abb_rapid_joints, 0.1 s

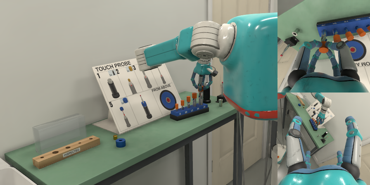R joints 16 37 20 117 -65 86 -122, 378 -257 309, 16 97 -17, 97 -19 -14, 126, tips 0 -73 123, 72 0 123, 0 72 123, -72 0 123. L joints 60 47 -57 112 62 -95 45, 461 194 122, 24 5 -97, -88 43 -19, 19, tips 0 15 122, 15 0 122, 0 -17 123, -17 0 123. Torso joints 515. Base. Camera -952 546 493, 97 -4 -26, -6 -100 -6
T_ROB_R: MoveAbsJ [15.9,37.4,19.7,116.7,-65.1,85.6,-122.3], vmax, fine, tool0;
T_ROB_R: g_MoveTo 126.1;
T_ROB_R: Set_thumb [0.0,-72.6,123.2];
T_ROB_R: Set_index [72.4,0.0,123.3];
T_ROB_R: Set_middle [0.0,72.4,123.3];
T_ROB_R: Set_ring [-72.4,0.0,123.3];
T_ROB_L: MoveAbsJ [60.1,47.3,-57.1,111.6,62.1,-95.3,44.7], vmax, fine, tool0;
T_ROB_L: g_MoveTo 19.0;
T_ROB_L: Set_thumb [0.0,14.9,122.4];
T_ROB_L: Set_index [15.0,0.0,122.4];
T_ROB_L: Set_middle [0.0,-17.5,123.1];
T_ROB_L: Set_ring [-17.5,0.0,123.1];
Set_torso [515.3];
Set_base [0.0,0.0,0.0];

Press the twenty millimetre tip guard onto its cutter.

T_ROB_L: g_MoveTo 3.9;
T_ROB_L: Set_thumb [0.0,-2.3,112.4];
T_ROB_L: Set_index [-8.0,-2.0,108.4];
T_ROB_L: Set_middle [0.0,10.7,105.9];
T_ROB_L: Set_ring [10.5,-2.0,105.0];
Set_base [-0.2,0.0,0.0];
